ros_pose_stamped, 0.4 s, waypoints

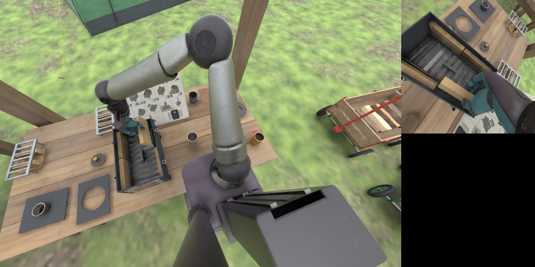R 373 311 233, 1 -50 -87, -1 87 -50, 14, tips 15 33 124, 23 63 125, 6 63 125, -10 43 56, -22 42 51. Base. Camera 1 135 801, 41 -14 -90, -32 -95 0
pose: {position: {x: 0.3725, y: 0.3110, z: 0.2334}, orientation: {x: -0.006, y: 0.967, z: -0.256, w: 0.002}}
gripper: {position: 0.0143}
thumb: {thumb_x: 0.0149, thumb_y: 0.0334, thumb_z: 0.1236}
index: {index_x: 0.0235, index_y: 0.0627, index_z: 0.1253}
middle: {middle_x: 0.0063, middle_y: 0.0628, middle_z: 0.1249}
ring: {ring_x: -0.0100, ring_y: 0.0432, ring_z: 0.0558}
little: {little_x: -0.0220, little_y: 0.0419, little_z: 0.0507}
base: {forward: 0.0000, left: 0.0000, turn_left: 0.000}

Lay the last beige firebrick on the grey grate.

pose: {position: {x: 0.3726, y: 0.3005, z: 0.2111}, orientation: {x: -0.002, y: 0.969, z: -0.249, w: -0.001}}
gripper: {position: 0.0000}
thumb: {thumb_x: 0.0172, thumb_y: 0.0565, thumb_z: 0.1148}
index: {index_x: 0.0217, index_y: 0.0486, index_z: 0.1202}
middle: {middle_x: 0.0056, middle_y: 0.0497, middle_z: 0.1189}
ring: {ring_x: -0.0102, ring_y: 0.0428, ring_z: 0.0556}
little: {little_x: -0.0216, little_y: 0.0419, little_z: 0.0506}
